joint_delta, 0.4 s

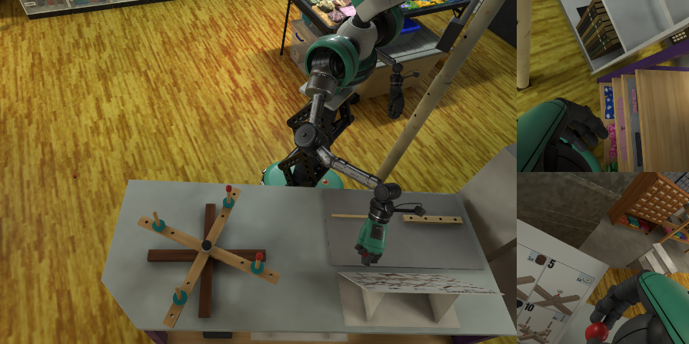R joints 34 57 -4 72 23 -86 48, 485 -648 1118, 0 0 -100, 41 -91 0, 14, tips 15 32 124, 24 61 125, 6 62 125, -10 43 56, -22 42 51. L joints -53 25 20 132 65 -55 61, 239 218 946, 12 -90 -41, -59 -40 71, 52, tips 15 -13 124, 21 -80 125, 4 -81 125, -12 -80 121, -27 -83 110. Torso joints 413. Base. Camera 418 -1225 2077, -32 50 -80, 78 62 8

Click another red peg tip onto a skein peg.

R496502503504502499501486t501513496i499494498m500493497r500500500l500500500 L498499501501501501498500t500501500i500500500m500499500r500500500l500501500 B450439383
